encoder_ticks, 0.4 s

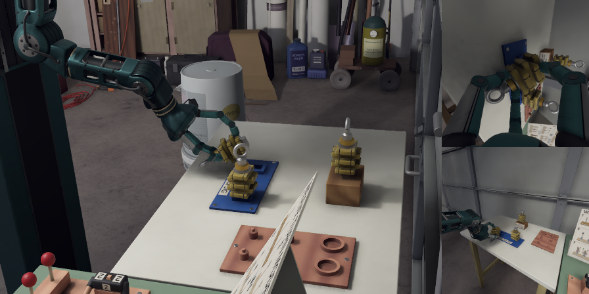R joints -16 -15 94 23 -61 19, 408 123 52, 79 17 -59, 59 -45 67, 49, tips 0 -20 155, 46 27 152, -22 13 154. Torso joints 823. Base. Camera 1071 -977 647, -47 78 -42, 87 49 -5
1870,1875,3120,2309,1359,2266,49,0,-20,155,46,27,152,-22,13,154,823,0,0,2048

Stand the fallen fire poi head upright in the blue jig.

1784,1881,3142,2091,1331,2265,34,0,4,143,9,16,142,16,1,131,823,0,0,2048
